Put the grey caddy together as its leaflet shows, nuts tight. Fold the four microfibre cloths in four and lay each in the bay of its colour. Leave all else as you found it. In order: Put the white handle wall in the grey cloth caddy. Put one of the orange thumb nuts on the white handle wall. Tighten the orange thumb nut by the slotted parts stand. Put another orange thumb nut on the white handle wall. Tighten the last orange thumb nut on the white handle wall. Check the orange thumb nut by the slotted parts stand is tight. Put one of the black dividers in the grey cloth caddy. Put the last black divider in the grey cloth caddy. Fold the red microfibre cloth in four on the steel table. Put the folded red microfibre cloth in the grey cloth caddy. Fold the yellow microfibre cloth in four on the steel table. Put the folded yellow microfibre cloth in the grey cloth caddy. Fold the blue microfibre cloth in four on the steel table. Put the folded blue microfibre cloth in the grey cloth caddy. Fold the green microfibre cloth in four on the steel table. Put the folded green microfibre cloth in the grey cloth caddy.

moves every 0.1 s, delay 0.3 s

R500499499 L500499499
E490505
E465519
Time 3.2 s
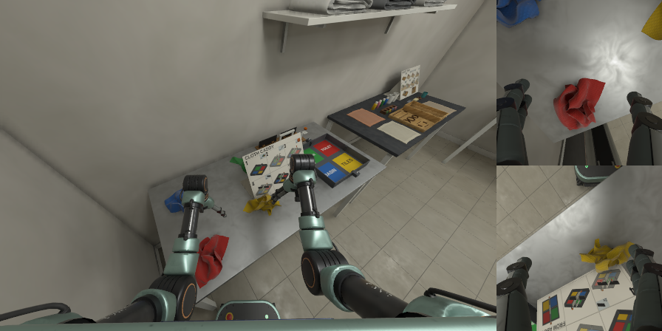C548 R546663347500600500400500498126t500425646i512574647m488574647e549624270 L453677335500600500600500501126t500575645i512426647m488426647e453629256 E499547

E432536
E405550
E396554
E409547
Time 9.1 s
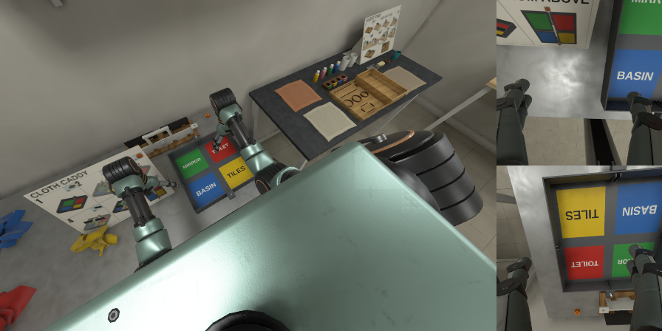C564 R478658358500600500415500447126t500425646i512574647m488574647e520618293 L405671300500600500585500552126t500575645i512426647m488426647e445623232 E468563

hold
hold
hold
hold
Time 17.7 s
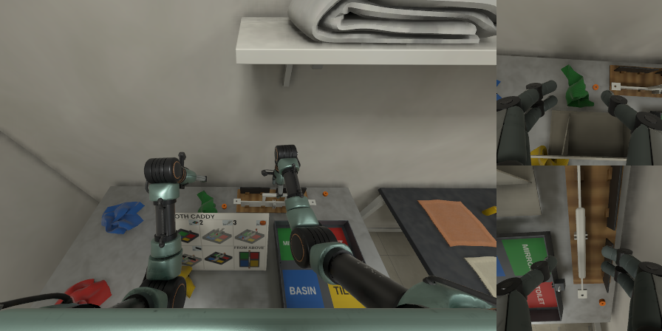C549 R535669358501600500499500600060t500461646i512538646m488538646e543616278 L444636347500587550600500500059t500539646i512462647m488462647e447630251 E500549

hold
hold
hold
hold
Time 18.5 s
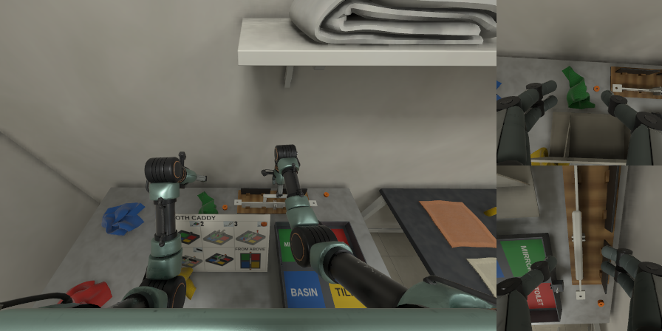C549 R535669358500600500499500600060t500461646i512538646m488538646e542616279 L444636347500587550600500500059t500539646i512462647m488462647e447630252 E500549

R505517498t500511500i500489500m500489500
R506523498500501500500t500504500i500497500m500497500
R505523498t500514497i500489498m500489498
R503523498t500505500i500495500m500495500
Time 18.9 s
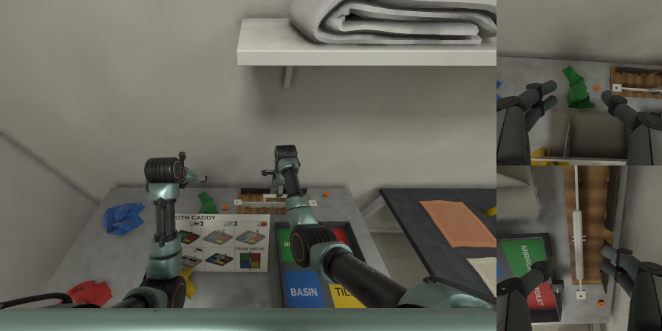C549 R535671359500600500500500600058t500462646i512537646m488537646e543616279 L444636347500587550600500500059t500539646i512462647m488462647e446630253 E500549

R500520498
R500512499t500503500i500497500m500497500
R500504499t500516495i500488497m500488497
Rt500504499i500497500m500497500
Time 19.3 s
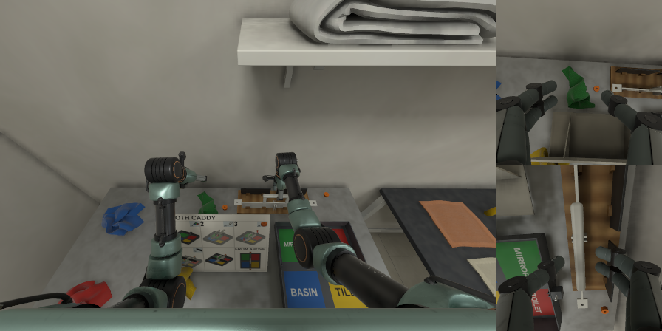C549 R536681358500600500501500600037t500473645i512527646m488527646e545617279 L444636347500587550600500500059t500539646i512462647m488462647e446630252 E500549

Rt500495501i500502501m500502501
Rt500498503i500500502m500500502
Rt500501502i500497501m500497501
hold
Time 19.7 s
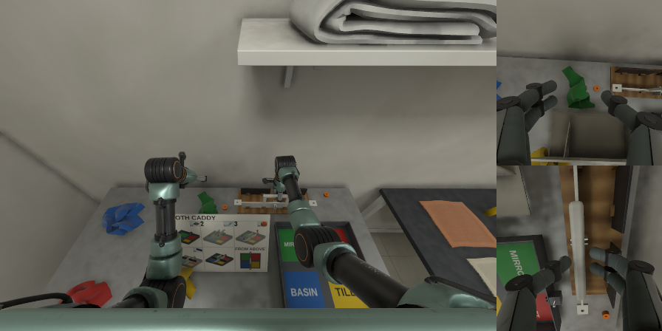C549 R536683358500600500501500600023t500481643i512521645m488521645e545617279 L444636347500587550600500500059t500539646i512462647m488462647e446630252 E500549

Rt500505500i500495500m500495500
Rt500505500i500495500m500495500
Rt500505500i500495500m500495500
Rt500505500i500495500m500495500
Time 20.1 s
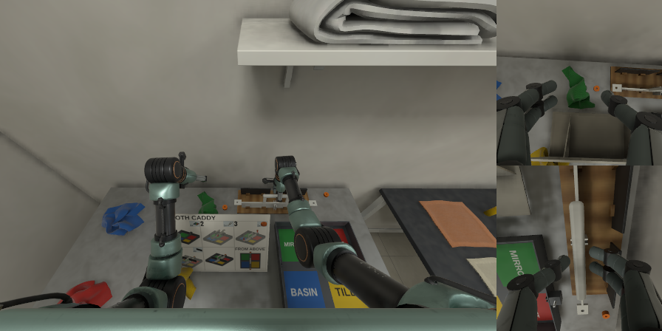C549 R536683358500600500501500600023t500480646i512520647m488520647e545617279 L444636347500587550600500500059t500539646i512462647m488462647e446630252 E500549

Rt500505500i500495500m500495500
Rt500501500i500499500m500499500
Rt500512494i500491496m500491496
Rt500522488i500483492m500483492
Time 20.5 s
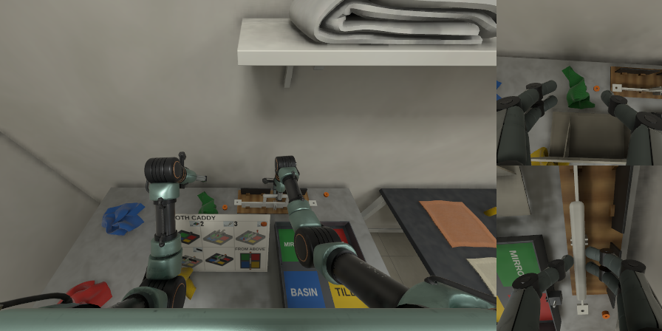C549 R536683358500600500501500600013t500485646i512515647m488515647e545617279 L444636347500587550600500500059t500539646i512462647m488462647e446630253 E500549

Rt500529482i500477488m500477488
Rt500528483m500478489
Rt500528484i500477489m500477489
hold
hold
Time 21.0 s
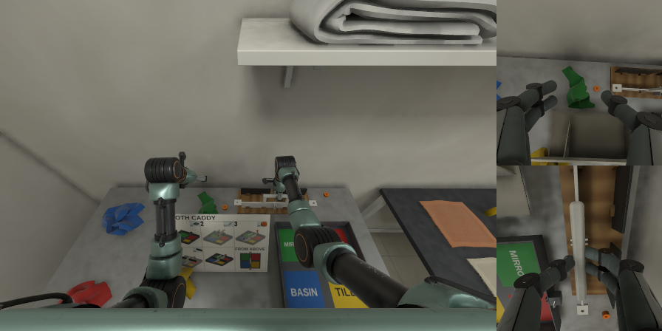C549 R536683358500600500501500600010t500487645i512514646m488514646e545617279 L444636347500587550600500500059t500539646i512462647m488462647e446630252 E500549

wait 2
R500498499
hold
R500497499
hold
R500498499
R500497499
R500487499
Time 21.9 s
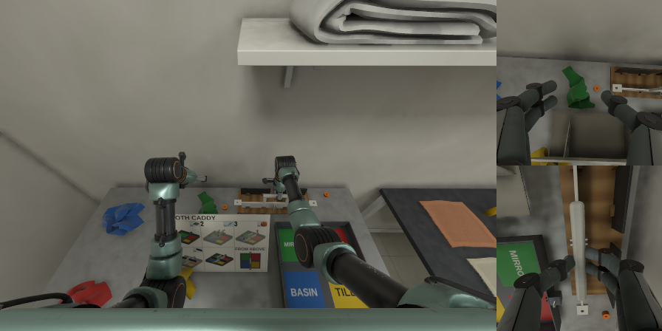C549 R536683358500600500501500600009t500487645i512514646m488514646e545617279 L444636347500587550600500500059t500539646i512462647m488462647e446630252 E500549

R501475499500500501500
R503464498
R508459496
R517465496500497500500
R527477495500495500500
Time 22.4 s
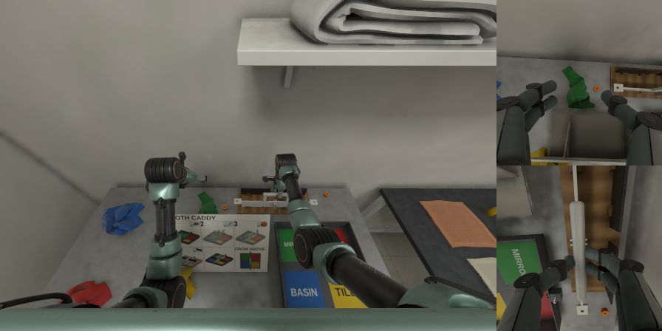C549 R536678358500600500501500600009t500487645i512514646m488514646e544617278 L444636347500587550600500500059t500539646i512462647m488462647e446630252 E500549

R537489495500493500500
R543495495500491500500
R546498495500490500500
R546498494499490500500
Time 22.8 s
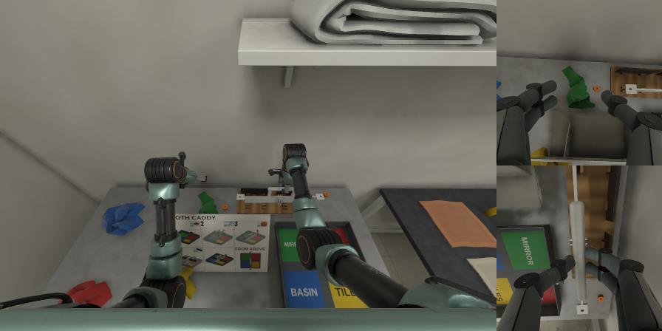C549 R545665357499600501496499600009t500487645i512514646m488514646e550619278 L444636347500587550600500500059t500539646i512462647m488462647e447630252 E500549

R544498494499491500500
R544497495500491499500
R544498495501491499500
R540498494500490500500
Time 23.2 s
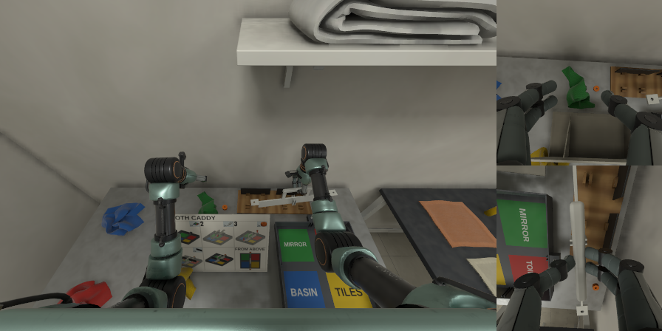C549 R563664355499600500482500598009t500487645i512514646m488514646e564620276 L444636347500587550600500500059t500539646i512462647m488462647e446630252 E500549

R526498490500488500500
R510498487500487500500
R500499484500485500500
R497498484500485500500
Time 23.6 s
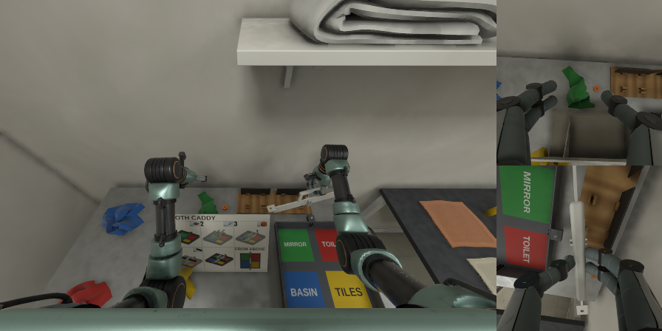C549 R580664353500600500469500595009t500487645i512514646m488514646e576619274 L444636347500587550600500500059t500539646i512462647m488462647e446630252 E500549

R497498484500484500500
R498498484500485500500
R499499485500485500500
R499499485500485500500
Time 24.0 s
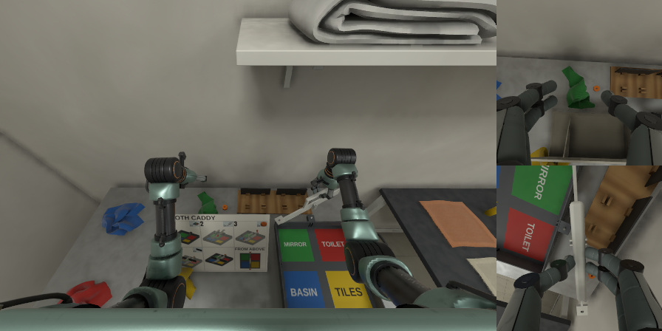C549 R581664348499600500452500588009t500487645i512514646m488514646e577621270 L444636347500587550600500500059t500539646i512462647m488462647e446630252 E500549

R499498485500485500500
R498498484500484500500
R497499484500485500500
R496498485500485500500
